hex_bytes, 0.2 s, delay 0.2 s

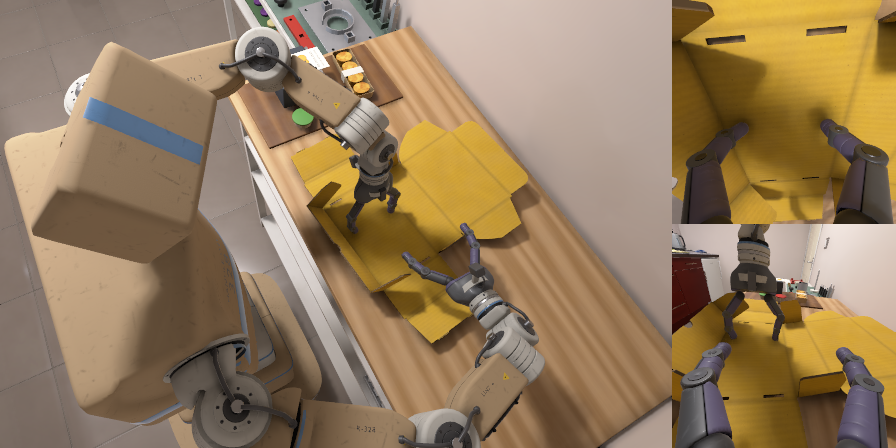R 262 839 376, -42 24 87, 89 -8 45, 125, tips 0 -71 146, 0 71 147. L 141 915 469, 11 98 -17, 84 0 54, 85, tips 0 51 146, 0 -50 147. Base. Camera 936, 5 90 44, 100 -6 0

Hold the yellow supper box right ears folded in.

81B8B987C7CC7E482E0008007ED80080080F7FF7FE7F8818800800800528800800800800800800800800800
